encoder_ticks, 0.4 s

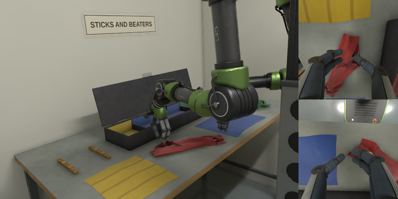R joints -32 -26 113 -39 -100 -67, 281 -180 860, 7 0 -100, -14 99 -1, 16, tips 0 -17 146, 12 17 147, -12 16 147. L joints -16 -15 110 -5 -55 -173, 420 130 885, 0 0 -100, 98 -18 0, 27, tips 0 22 146, 12 -22 147, -12 -21 147. Torso joints 750. Base. Camera -289 822 1295, 72 -65 -24, -68 -73 -8
1681,1750,3334,1610,906,1288,16,0,-17,146,12,17,147,-12,16,147,1863,1875,3295,1992,1424,85,27,0,22,146,12,-22,147,-12,-21,147,750,0,0,2048

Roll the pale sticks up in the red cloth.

1586,1792,3279,1681,798,1449,3,0,-8,144,12,9,145,-12,9,145,1863,1875,3295,1992,1424,85,26,0,22,146,12,-21,147,-12,-21,147,750,0,0,2048
